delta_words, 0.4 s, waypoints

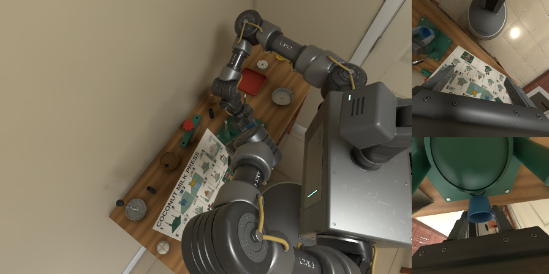R 89 1058 505, 43 87 -23, 47 0 88, 52. L 29 786 225, 0 100 0, -11 0 -99, 110. Base. Camera 1993, -10 91 41, 99 11 0

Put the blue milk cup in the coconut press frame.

R right 1 down 29 near 1 tipnear 2 cw 4 tipright 4 close 3 L near 1 tipaway 0 B500500500
